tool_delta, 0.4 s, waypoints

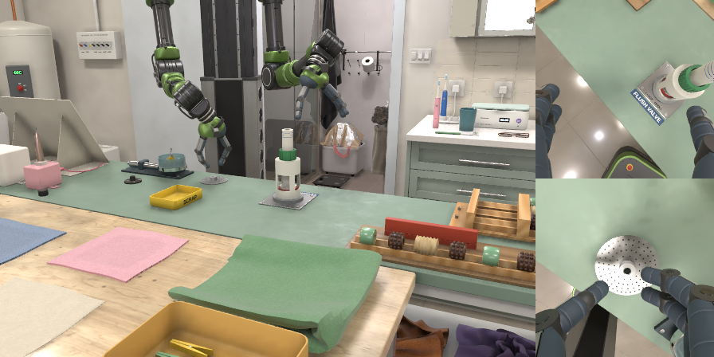R -188 400 1553, 0 100 0, -93 0 -36, 33, tips 0 -26 145, 12 25 146, -12 24 146. L 156 226 1441, 15 87 -47, -95 0 -30, 126, tips 0 75 145, 12 -74 147, -12 -74 147. Base. Camera 465, -1 28 96, 100 2 0

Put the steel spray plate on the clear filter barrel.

R499501537500500500501t500499500i500500500m500500500 L500500500 B500500500
